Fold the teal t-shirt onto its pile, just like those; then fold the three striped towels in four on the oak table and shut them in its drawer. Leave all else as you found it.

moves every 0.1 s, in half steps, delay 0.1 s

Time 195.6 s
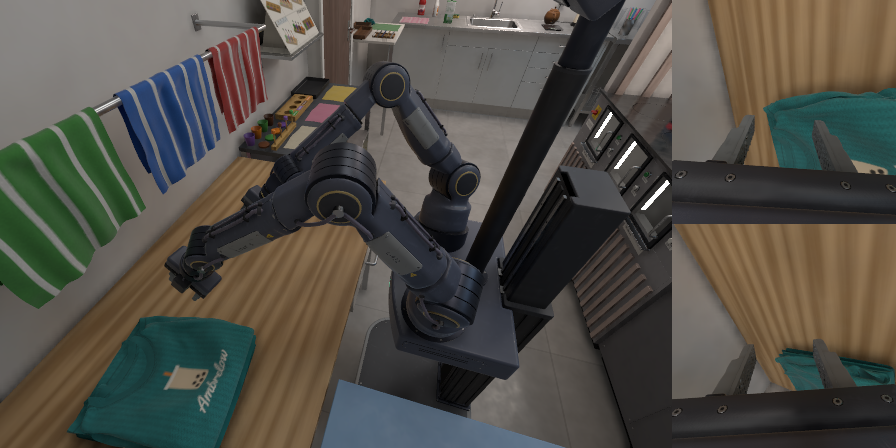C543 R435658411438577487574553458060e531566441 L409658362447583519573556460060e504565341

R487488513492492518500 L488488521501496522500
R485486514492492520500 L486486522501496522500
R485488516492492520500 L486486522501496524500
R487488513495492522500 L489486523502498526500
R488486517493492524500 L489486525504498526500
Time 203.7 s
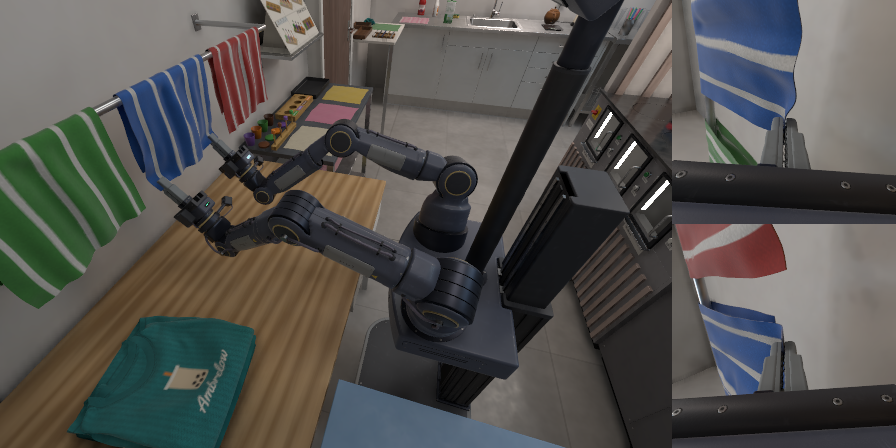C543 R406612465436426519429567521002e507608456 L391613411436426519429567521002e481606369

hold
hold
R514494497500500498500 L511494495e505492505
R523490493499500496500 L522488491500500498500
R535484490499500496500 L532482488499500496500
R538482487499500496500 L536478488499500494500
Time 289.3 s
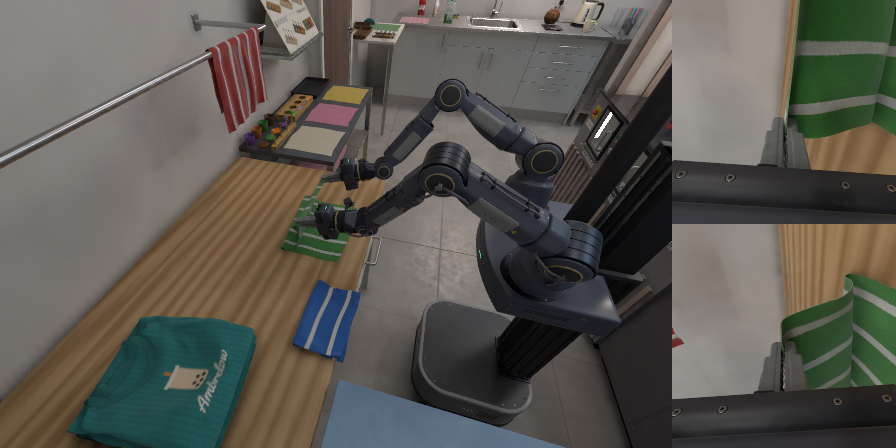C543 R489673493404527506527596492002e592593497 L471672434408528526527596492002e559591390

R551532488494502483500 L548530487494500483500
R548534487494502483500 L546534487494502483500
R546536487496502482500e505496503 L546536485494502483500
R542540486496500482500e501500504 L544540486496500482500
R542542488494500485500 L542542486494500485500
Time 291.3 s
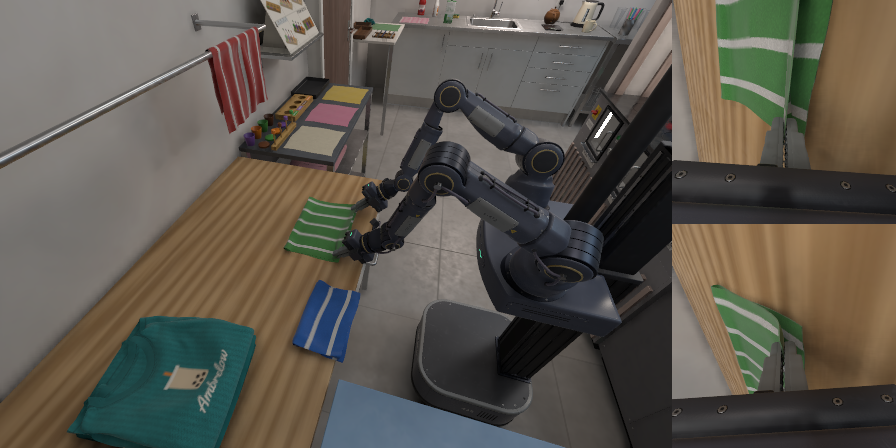C543 R518704486422563502562577481002e591594497 L500704427427564522562577481002e559592392

hold
R503494497500500500512 L501494498500500500512
R503492497 L503492497
R504492499 L503492497
R504494499 L504494499
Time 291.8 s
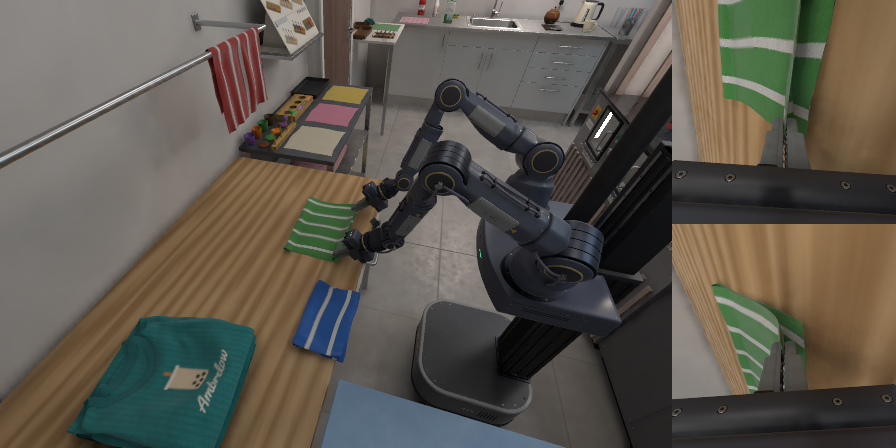C543 R518703485422563502562577481002e591594496 L500703427427564522561577481002e559592391

hold
R504496499 L504496499
R510492498500502502500 L509492496
R517484494502502501500 L517486494500500502500
R524478490503502503500 L525480492501500504500
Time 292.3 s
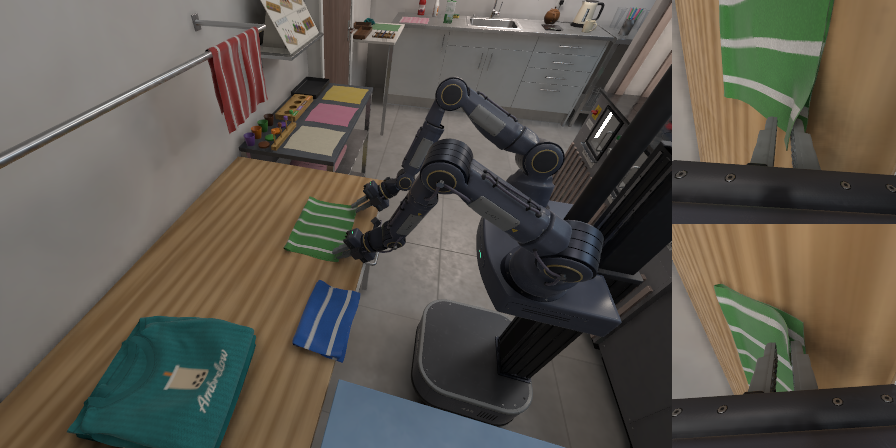C543 R519702485422563503561577481014e592593496 L501702426427564522562577481014e560590391

R526478490505502503500 L527478492501500504500
R525480492505504503500 L527480492503500503500
R521482493 L521482491503500503500
R513490495 L513490493
hold
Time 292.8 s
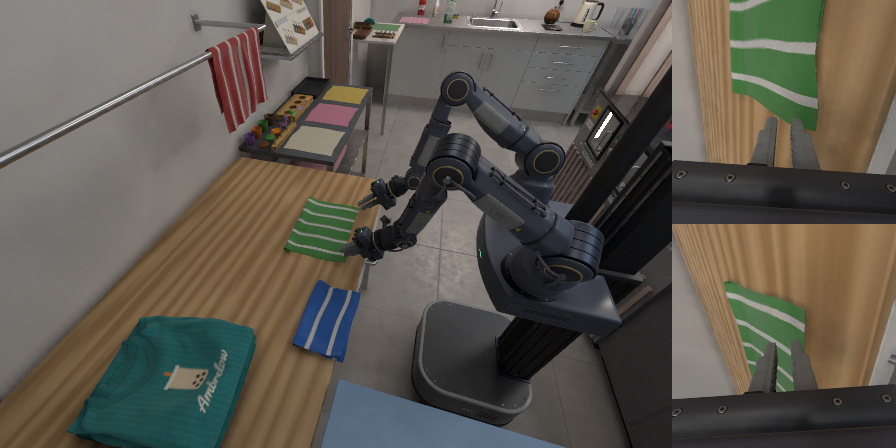C543 R525697483421561506559579482014e593587493 L507697424425562523559579482014e561586389

hold
hold
R500484498500502502540e506494501 L500482500500504502540
R500472498503504503540 L497464503501508504540
R496464499505504503540 L495458503501510506540
R494466501505506503540 L491466506501510506540
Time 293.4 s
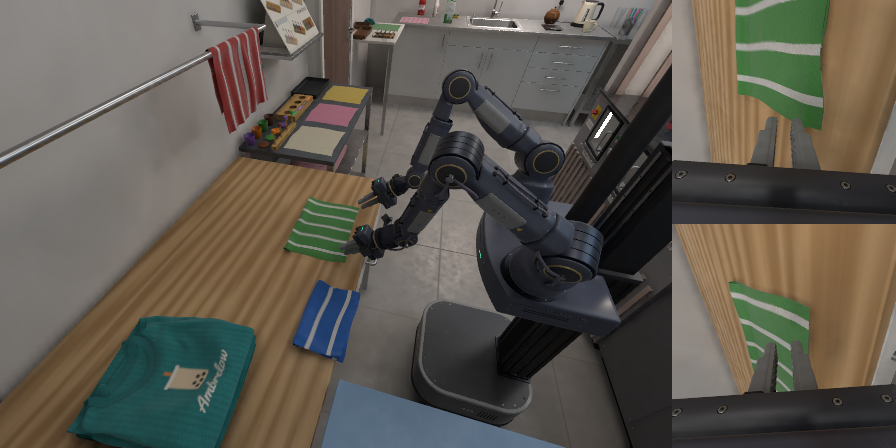C543 R525694483420560508558579482014e595585492 L507694425425561525558579481014e563584387

R488472503505508505540 L484476510503512505540
R486480503505508505540 L477480514504516507540
R476486504505510505533 L469486518504518507540
R468486503506512507500 L464488521506520509500e482518475
R458488506506512509500 L456490525506520509500e478524474
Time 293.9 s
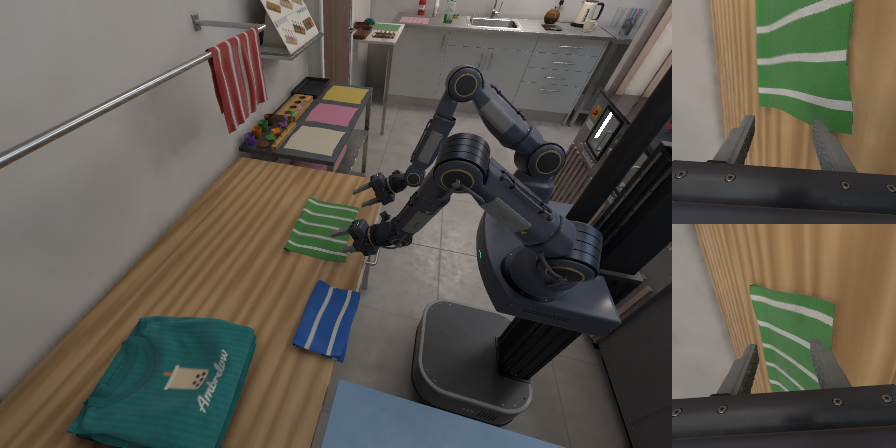C543 R521688484419556515554582482058e595582486 L502688428425556536550583476067e562583381

R452488507508512508500 L455492527504520509500
R451492509508512506500 L459492528504520509500
R451492509508512506500 L463494527502520510500
R451494511512510505500 L463496527498520511500
R451498511515508501500e477528464 L464498531496520511500
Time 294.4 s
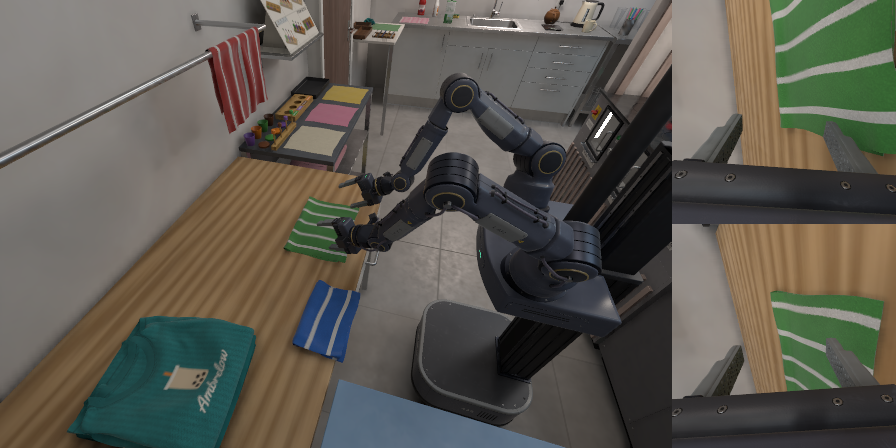C543 R510686486418551526547586481087e589585477 L491686434428549549540587472085e557589374

R450502514516506498500 L466502531495518512500
R448504516516506498500 L466502529495518512500
R454506513516504498500 L471504525496518509500
R460508512516504498500 L474506520496518509500
R470508511514504499500 L482508519496518509500
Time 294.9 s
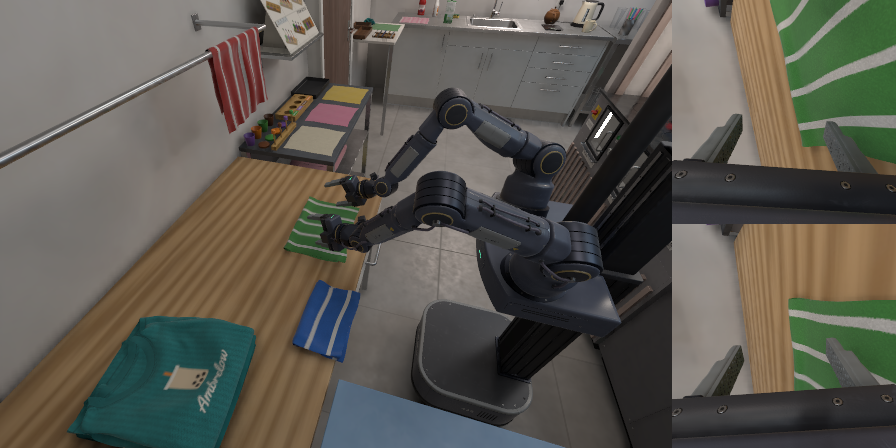C543 R496687489419546538546588491087e584593467 L481687441433545560525589462085e552598371

R481510508512502499500 L487508515496516509500
R493514504510502500500 L494512508496512509500
R500520500 L499516504497508507500
R502524500 L502524501
R502526501 L502530501
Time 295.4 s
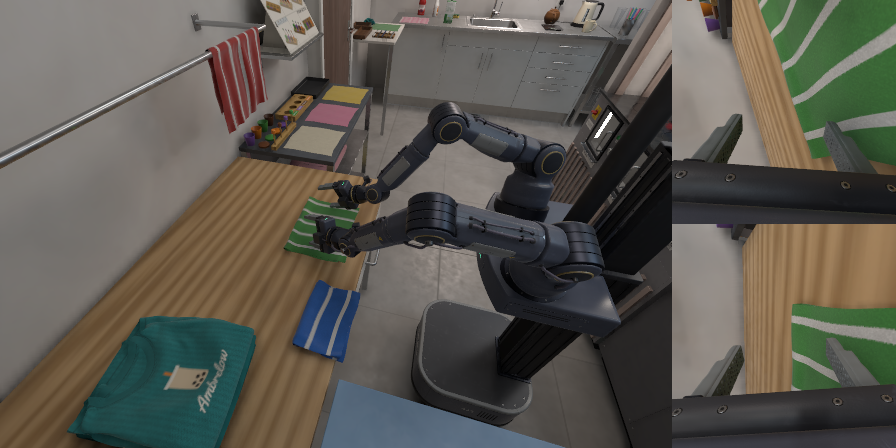C543 R490691490421542544546589498087e581601461 L477690444438542566514589456085e549606368

R502518501 L504524501
hold
hold
L502500500
hold
R498500500500498500500 L508500498
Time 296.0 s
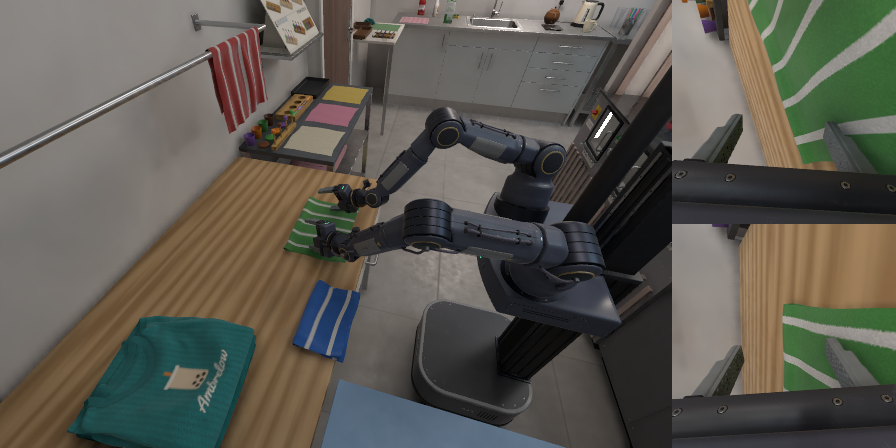C543 R490694490420542544546589498086e580604461 L477695444438542566513589456085e548610368

R494500501500496500500 L513500495500498500500
R492500502500492500500 L517500494498494500500
R490500502500492500500 L519500493500494500500
R488500501500490500500 L523500495500494500500
R487500499500490500500 L525500492500492498500
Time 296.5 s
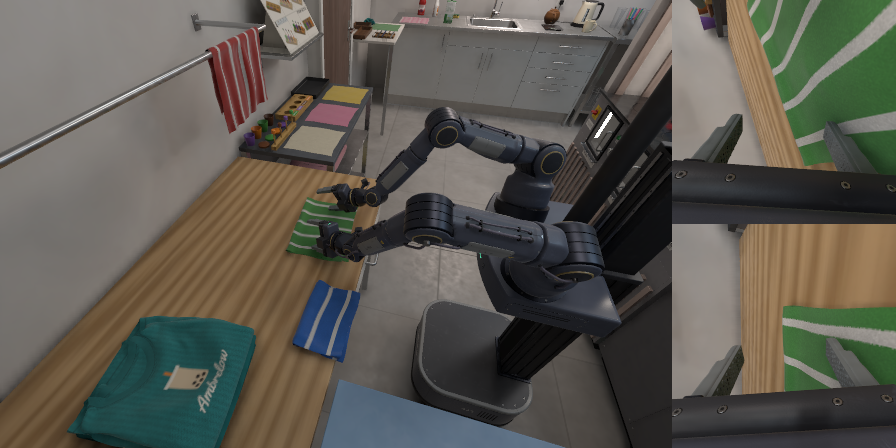C543 R489694490419542541546589501086e579604463 L480695443436542564514589456085e549608370

R487500499498488500500 L528500496500490498500e509478529
R485500499498488500500 L528500496500490500500
R481500498500488500500 L530500495498490500500
R480500492500486500500 L531500493498490500500
R479500490500486500500 L534500496500490500500
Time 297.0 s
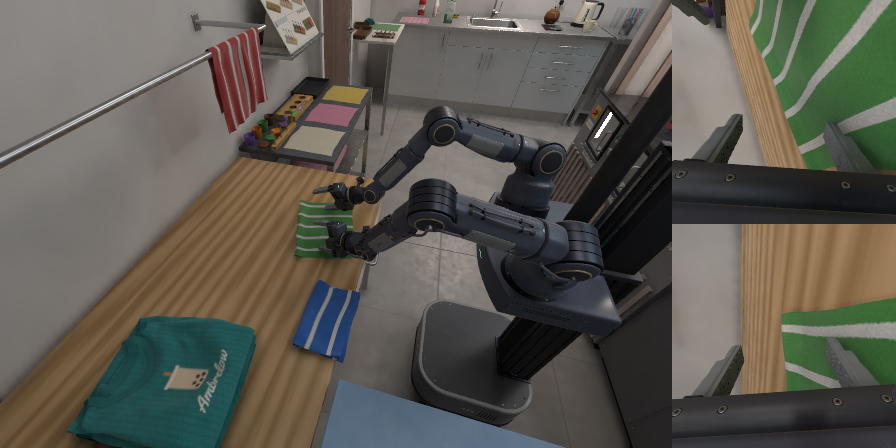C543 R484694490415542533546589505086e579605467 L486695442431542559518589458085e551603375

R479500490500484500500 L532500497500488500500
R479502489498484500500 L534500498500488498500
R481500488498484500500 L537500501500488498500
R480500484500484500500 L536500504500488500500
R479502482500484500500 L536500504500488500500
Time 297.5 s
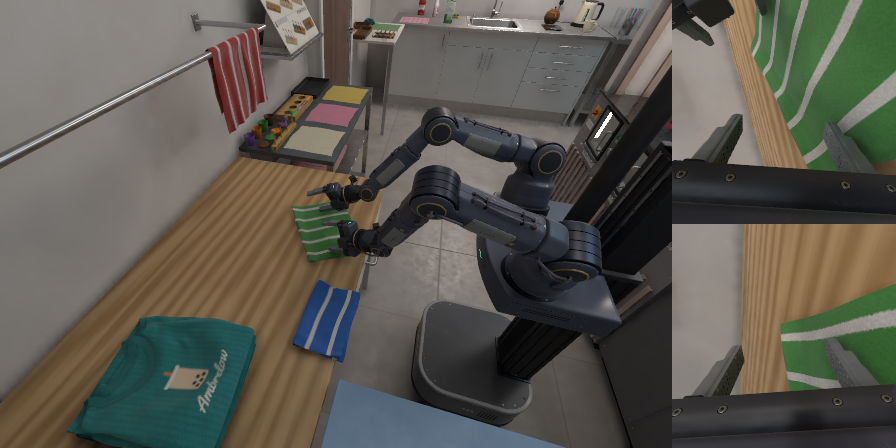C543 R479694487412542521545589511086e579608472 L494695441426542552522589459085e553599381

R479502480500484500500 L534500504500488500500
R483500479500484500500 L534500506500488500500
R482500477498482500500 L533500511500488500500
R482502477498482500500 L531500511500488498500e515498538
R482502477500484500500 L530500514500488498500
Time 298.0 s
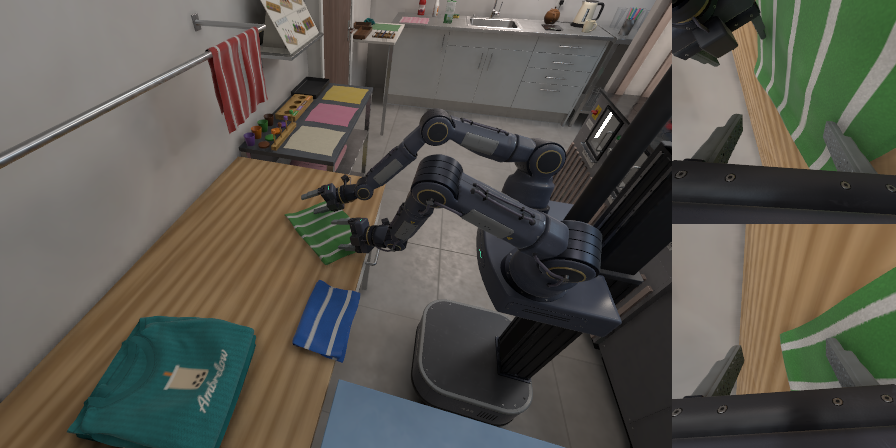C543 R474694482410542509543589517086e579611477 L502695443421542544526589462085e556597388

R483500473500484498500 L530500514500488500500
R489500470500484498500 L528500514500488500500
R494500473498486500500 L528500514500488500500
R497500472500486500500 L530500514500488500500
R499500469500486500500 L532500513500490500500
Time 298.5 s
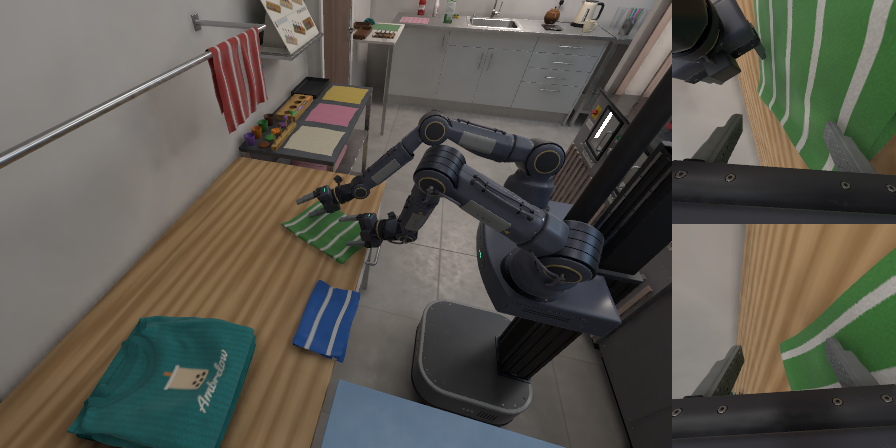C543 R470694476409542497541589523086e579615483 L509695447417542535530589465085e559597397

R503502469500486500500e506518527 L529500512500490500500
R507500468498486500500 L529500512500490500500
R510500471498488500500 L529500510502490500500
R510500471500488500500 L529500512501492498500
R510500473500490500500 L527500508500492498500
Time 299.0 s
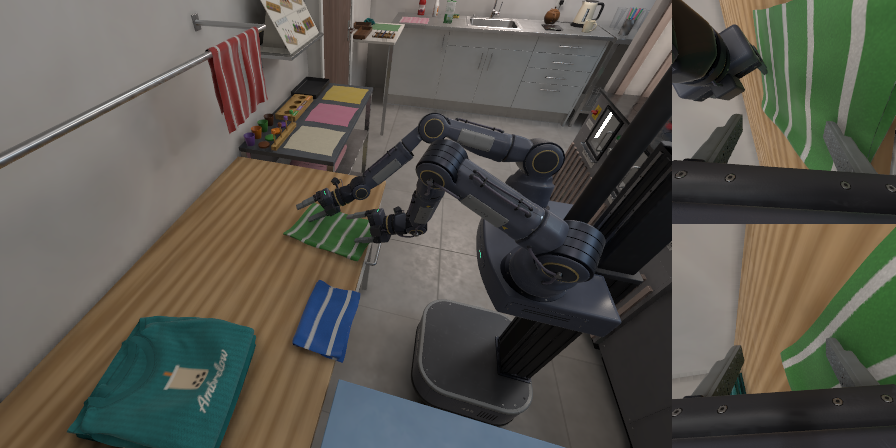C543 R470694469410542486538589527086e580617488 L515695450414542528532589467085e562598404

R512500473500490500500 L525500509500494500500
R513500476500492500500 L520500506500494500500
R512500481500494500500 L518500506
R507500488498496500500
R504500493
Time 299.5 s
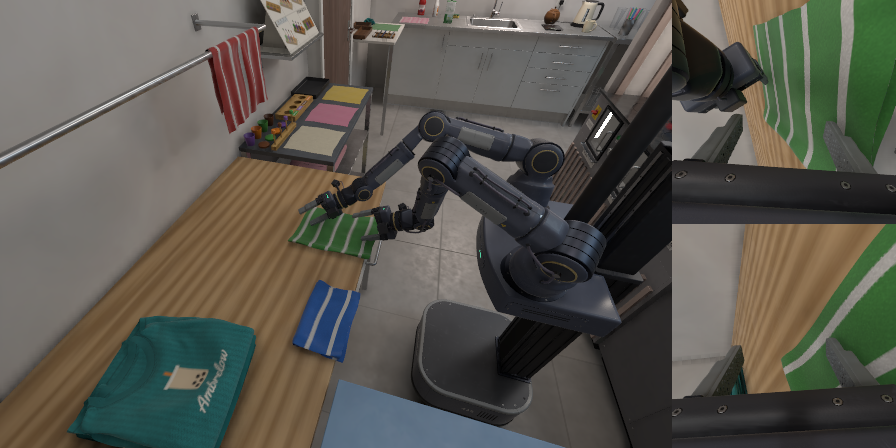C543 R473694463411542480535589530086e581617490 L521695452412542523535589469085e564598408

hold
hold
R503484497500500498504 L502490500502498500505
R503468497 L502482500
R506462499496504501500 L500476500
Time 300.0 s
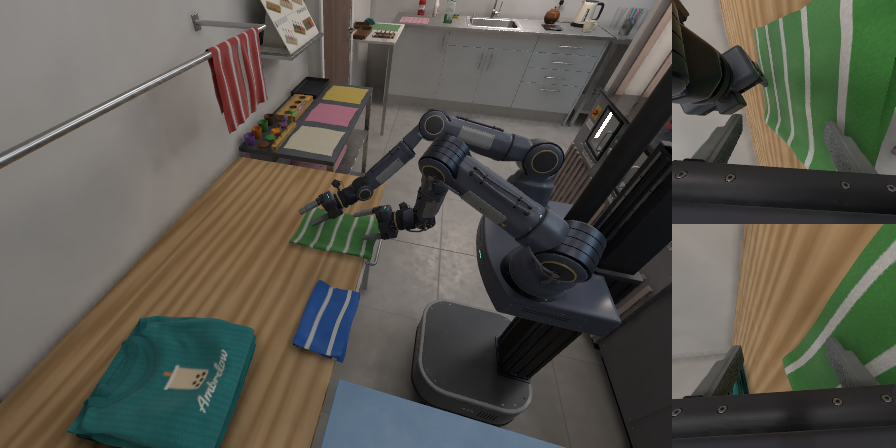C543 R473694463412542479535589530087e581617491 L521694452412543523535589469085e565598408

R513470503492510502500 L501478498502500501500
R530478507488514503500 L504484493506498501500
R548480513486518503500 L507490484510496500500
R573484522486520503500 L508492473512496499500
R587484523484520504500 L514492464515496501500
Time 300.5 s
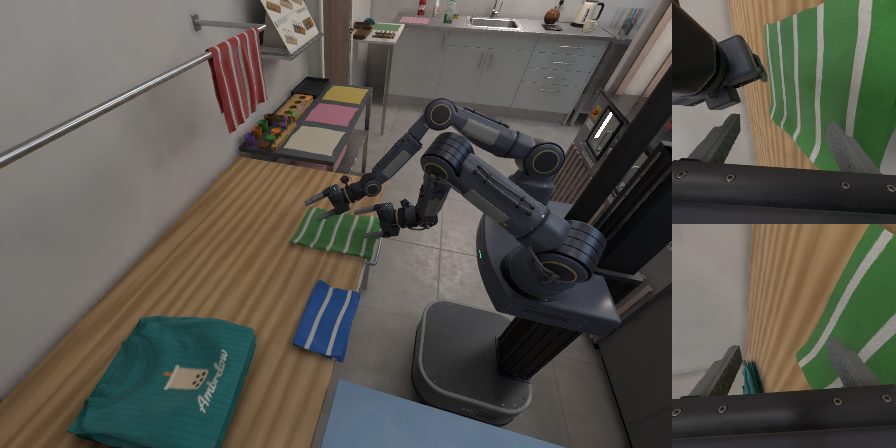C543 R479687464410540484537591520090e583606489 L522690451412541523535590474090e565595406

R600488524482522504500e526458525 L519492457515494501500
R606492522482524504500e527466529 L522496452515494501500
R605496517487520505500 L522496452515494501500
R598498508491514504500 L524498455513496501500
R595500500495508505500 L525500459509498504500
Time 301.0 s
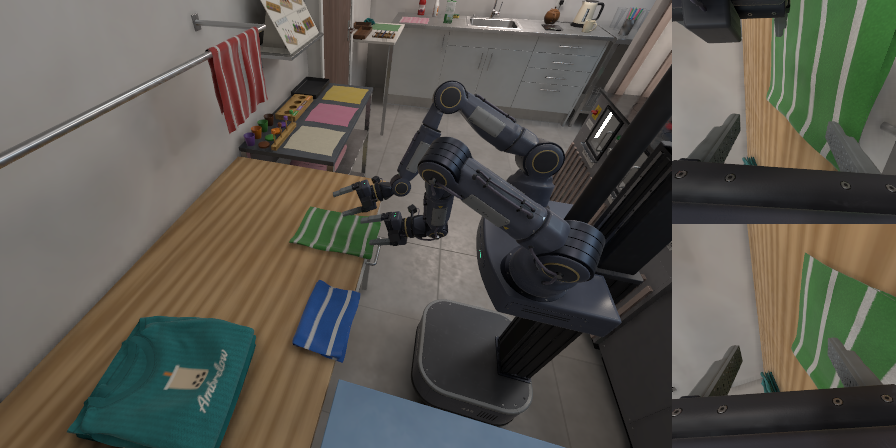C543 R505685471406535497535594499090e590595494 L527689439411538524536593488090e562595401

R596500496497506505500 L528506461506500507500
R595502494497506505500e508506519 L530512462504502507500
R593504493497506507500 L531516464502504508500
R590506489497506507500 L528518469502502508500
R589512485498504509500 L524522472502502508500
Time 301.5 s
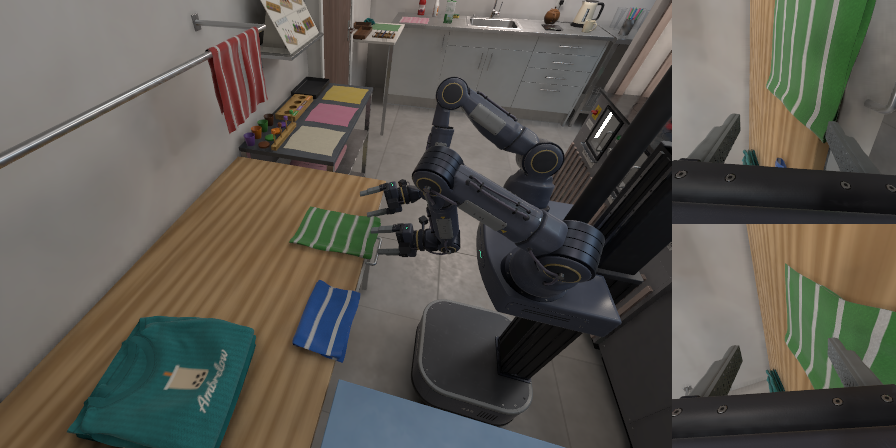C543 R529685471405531501531595494090e592594498 L534691430409532527531595491090e559600401

R582520483500504508500 L517522477502502510500
R578532482502502508500 L512524483502502510500
R566540482502502508500e472586504 L509526488502500508500
R548544487500502510500 L508526492504500507500
R529544491502502510500 L507526494504500507500
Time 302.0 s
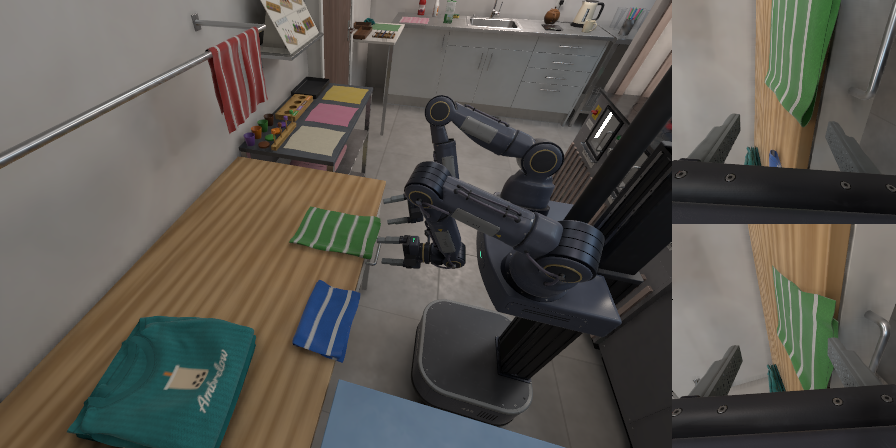C543 R548692468403525504525597493090e587608499 L538698426407525528524597493090e557613405

R519548493502500508500 L506528492502500508500
R511544495502500508500 L505522495501500506500e503534514
R507540496501500506500 L503520497501500504500
R504524499
L502504500500500502500
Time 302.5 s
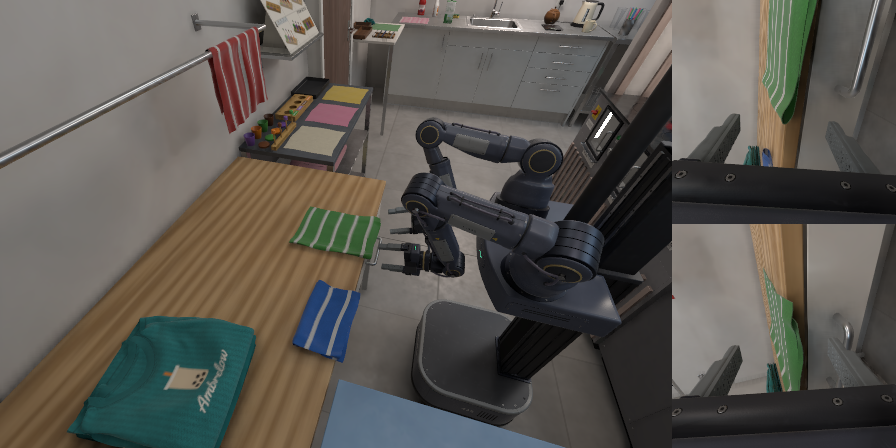C543 R552703467402519505519598494090e583626498 L539703425406520529519598494090e557623408

hold
hold
R492500500 L493500504
R482502500500500502500 L483500508500500502500
R471502501501500504500 L474500512
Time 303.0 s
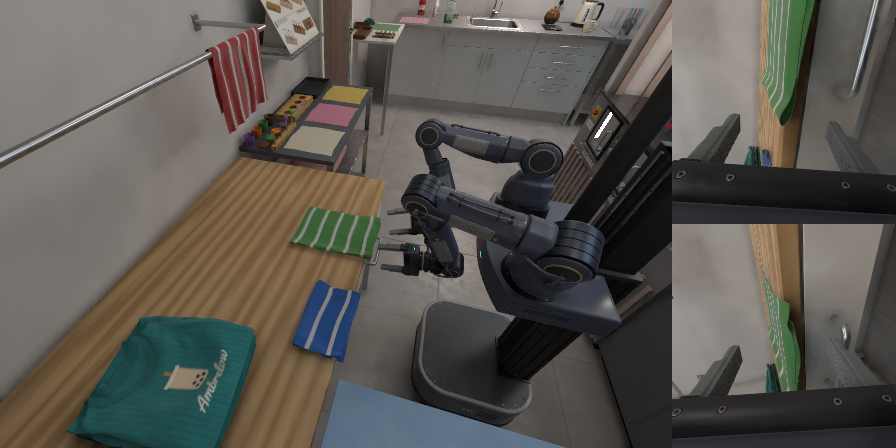C543 R551704467402519505518598494090e583627497 L539704425406519529518598494090e558624408

R466504502 L473502515500500502500
R464502502502500501500 L471502517500500502500
R466502502502500501500 L471502517503500503500
R469502501501500504500 L475500514
R476502502 L480502511500500502500
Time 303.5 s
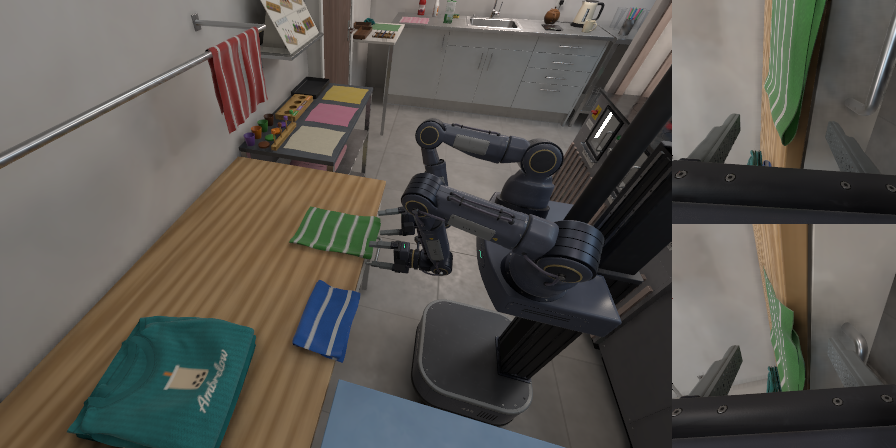C543 R542705468401516505516599495090e583626496 L530705429406516529516599496090e557623408

hold
R498498499 L496500501
R502498500
hold
R502500500502500500460 L502498500500500500460
R502498500502500500460 L502498500500500500460
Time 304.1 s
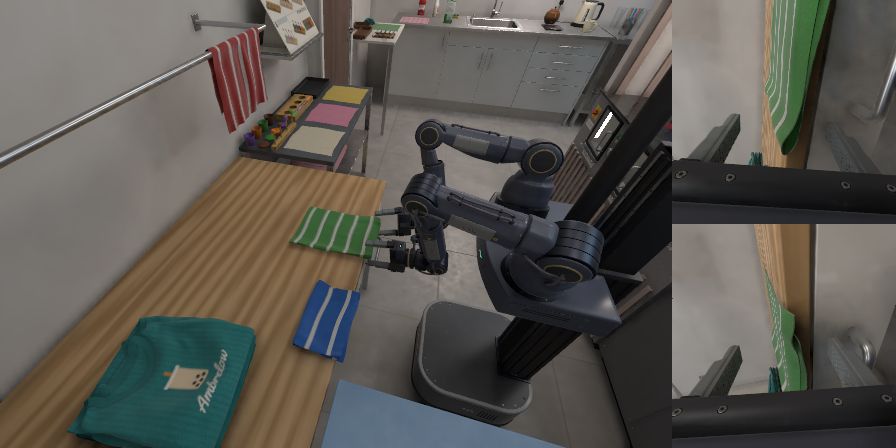C543 R539706468401515505515599495090e582626496 L528705430406516529515599495090e557623407

R501498498500500500460 L502498500500500500460
R502498500500500500460 L502498500500500500460
R502500500500500500460 L502498500500500500460
R502498500500500500460 L502498500500500500460
R500498498500500500460 L501500498500500500460
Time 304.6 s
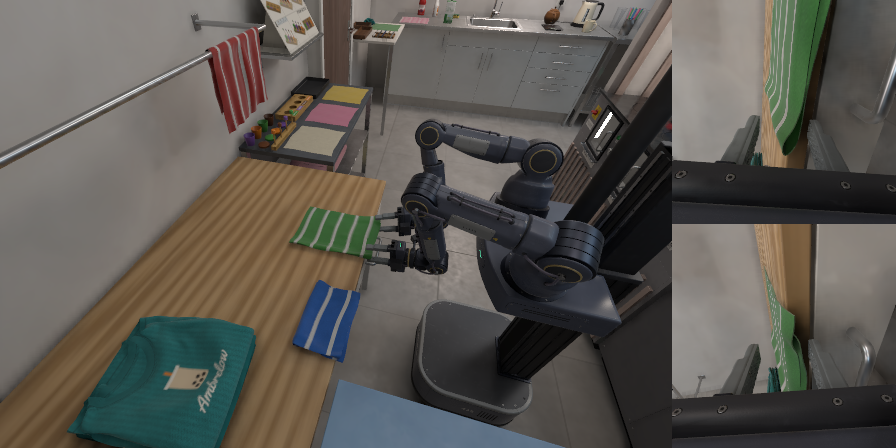C543 R539706468401515505515599496050e582626495 L528705431406516529515599495050e557623407

R500498498500500500460 L501500498500500500460
R502498500500500500461 L501500498500500500473
L502498500
hold
hold
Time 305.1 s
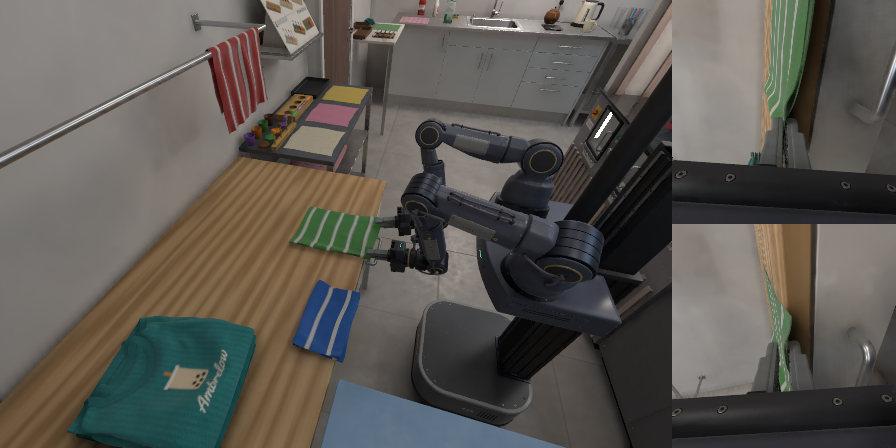C543 R539705468401516505515599495010e582626495 L528705430406516529515599495003e557623407

hold
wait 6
R503500497 L504498499
R505500497
L503498497
R504498499 L503500497
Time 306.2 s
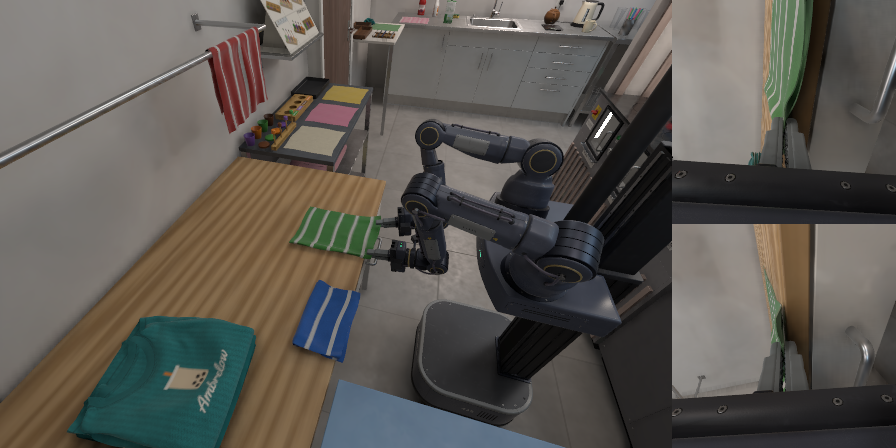C543 R540706468401516505515599495003e582626495 L528705430406516529515599495003e557623407

hold
hold
hold
R498488500e504490507 L498488500
R496478501e507484511 L494478501
R492470502e506472507 L492470502
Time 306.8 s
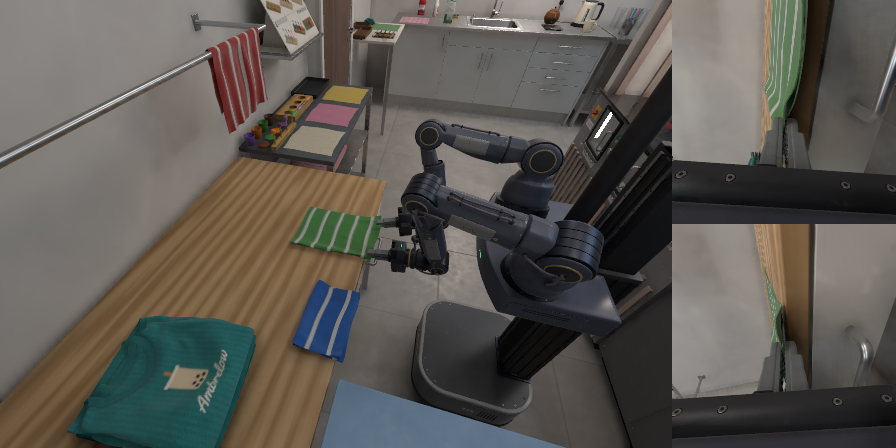C543 R540705468401516505515599495003e583626496 L528705430406516529515599495003e557622407

R490464500 L492466502
R490460500 L490460500
R490456500 L489456498
R491454498 L489454498e506454490
R490450494 L491450496502500501500e508450490
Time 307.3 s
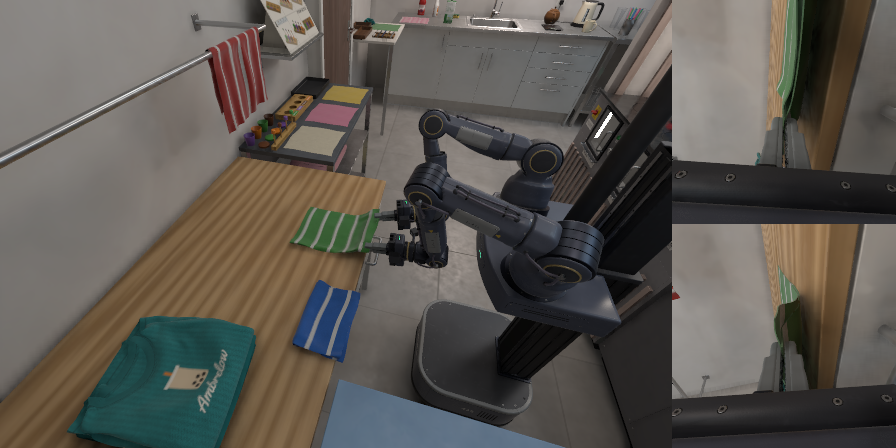C543 R537696468401516505515599495003e584617497 L526696431406516529515599495003e557613405

R494448491500500502500 L492448492
R495446489501500504500 L495446487500500502500
R494442485 L494442485501500504500
R492440483501500504500 L494440483
R492438481501500504500 L491440479501498504500
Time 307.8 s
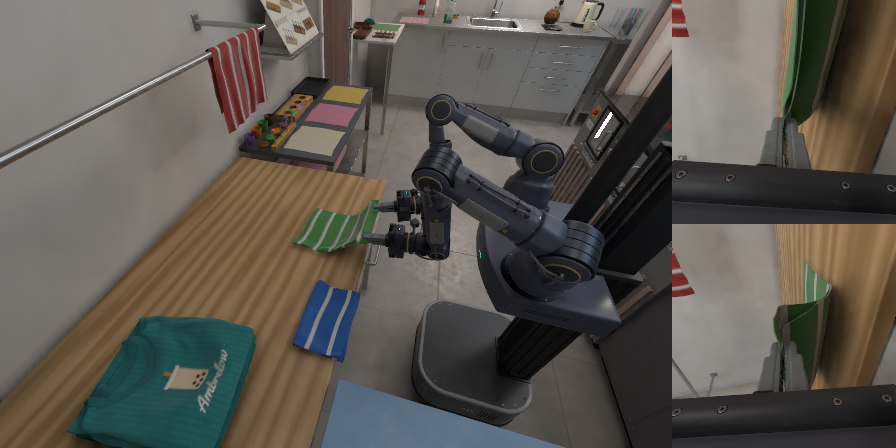C543 R535683466401514505514599496003e587604496 L524683429405515529514599496003e559599400

R491438479501500504500e517452494 L491438478501500504500
R493440477501500504500e517454494 L491440478501500504500
R492438475e518454490 L493438477501500504500
R492440475503500503500e519454485 L494440475501500506500
R494440475503500503500e519456485 L494440475
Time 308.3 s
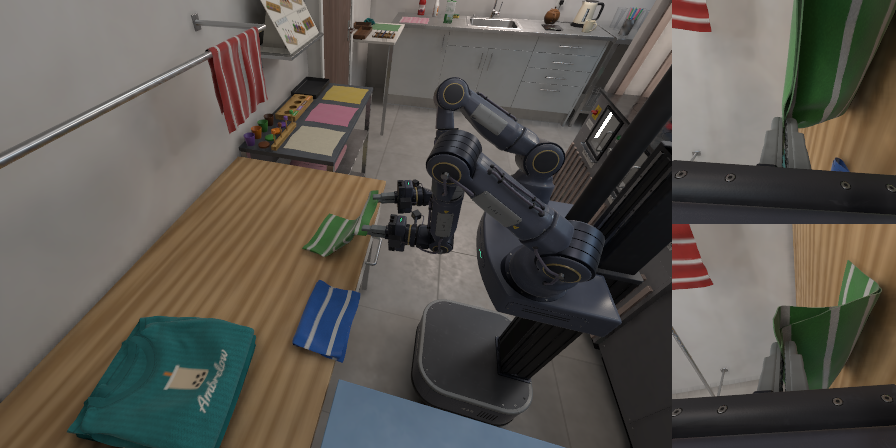C543 R533668461401511505511599496003e591592493 L521668423405512529511599496003e563585392

R496442472501500506500e517460486 L496442472503500505500
R499442469501500506500e517462484 L499442471
R503446469501500506500 L503446469501498506500
R507446468501500506500 L505446468501500506500
R509450467501500506500 L509450467501500506500
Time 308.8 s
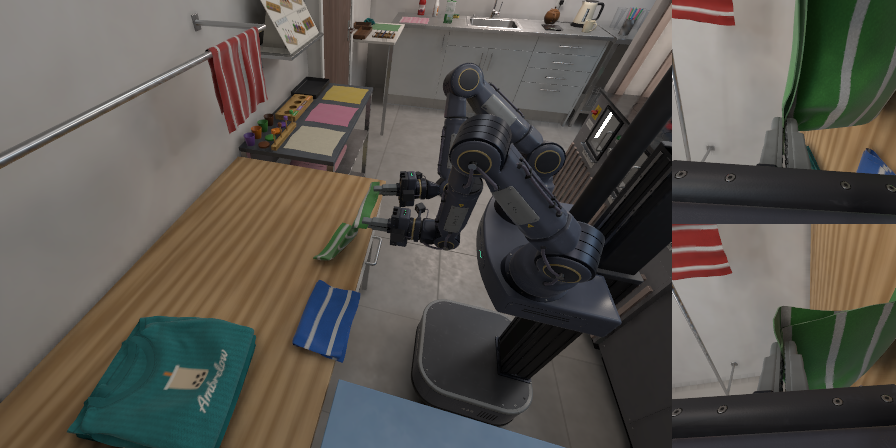C543 R532655455400508505508600498003e596582489 L520655417405509529508600498003e570573382

R511454467 L511454467503500505500
R514460472503500503500 L512462471
R514466474501500504500 L514466474501500504500
R515470476501500504500 L517470477
R518476479 L518474479
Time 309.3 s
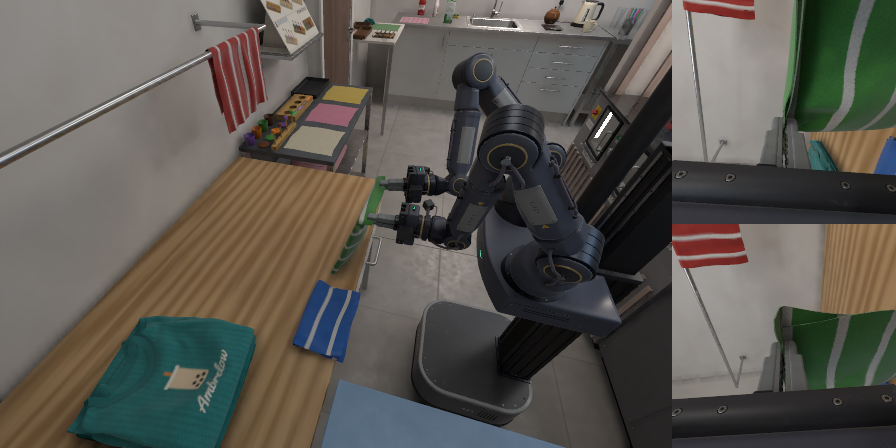C543 R535643446400504505504600499003e600575485 L523643409404504529504600499003e577565373

R520480481 L518480481
R519484485e505494497 L517484484
R512490489 L512492491
L505496497
hold
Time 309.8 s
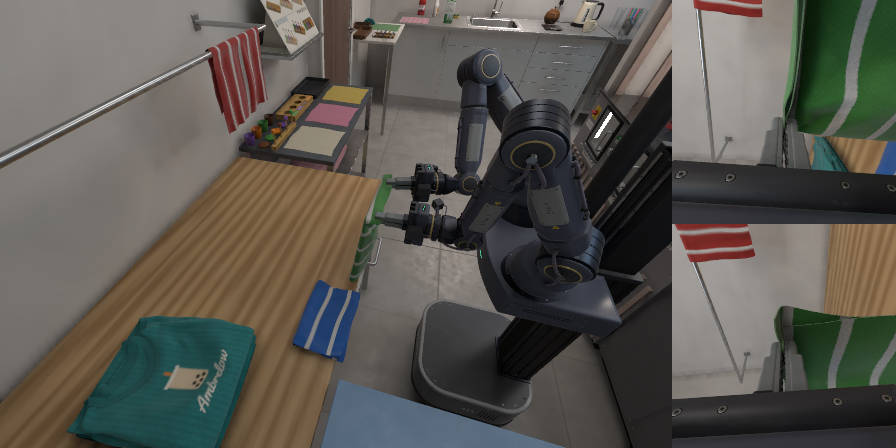C543 R539639442400504505503600499003e602572483 L527639404404504529504600499003e581561368

hold
hold
hold
hold
hold
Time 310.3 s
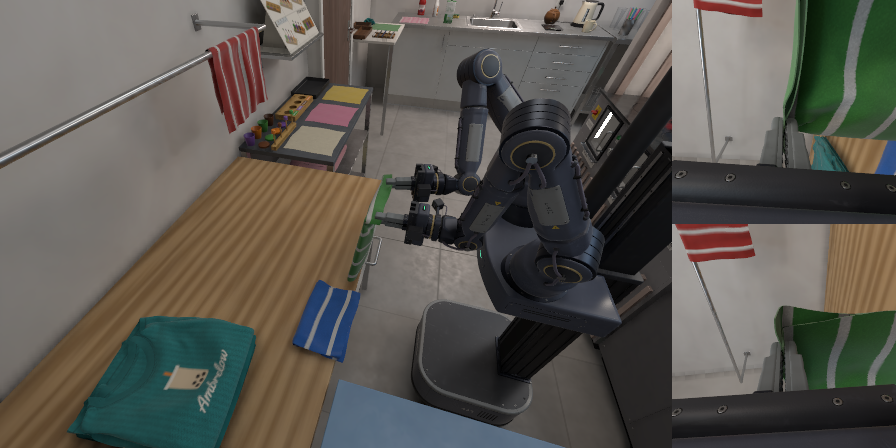C543 R538639442400503505503600499003e601572483 L527639404404504529504600499003e581561368

hold
hold
hold
hold
hold
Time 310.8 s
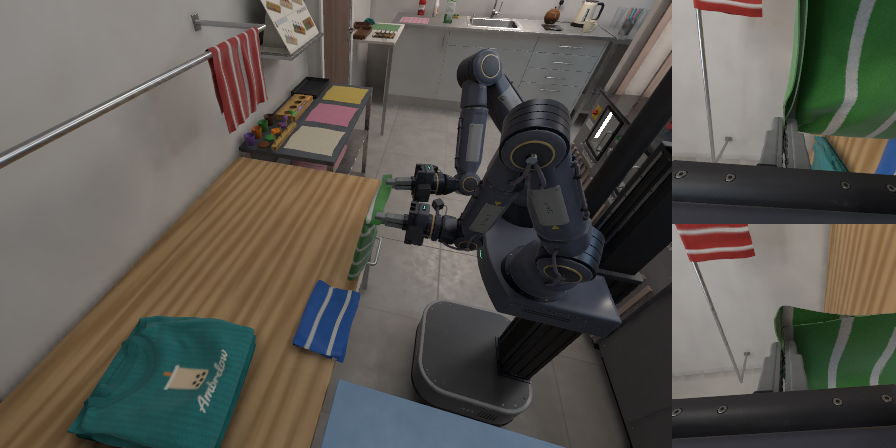C543 R538639442400503505503600499003e601572483 L527639404404504529504600499003e581561368

hold
hold
hold
hold
hold
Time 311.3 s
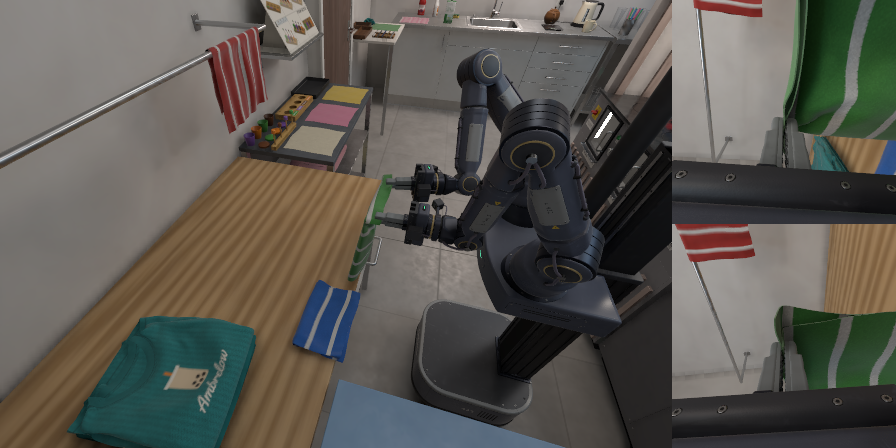C543 R538639442400503505503600499003e601572483 L527639404404504529504600499003e581561368

hold
hold
hold
hold
hold
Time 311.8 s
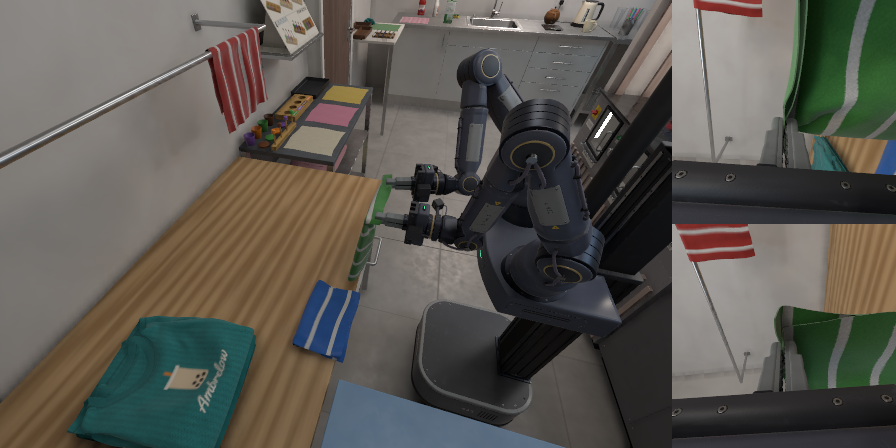C543 R538639442400503505503600499003e601572483 L527639404404504529504600499003e581561368

R502500501 L504500499
R508508500 L508508498
R512516499 L511516495
R512522497 L511522495
R508526498 L507526496
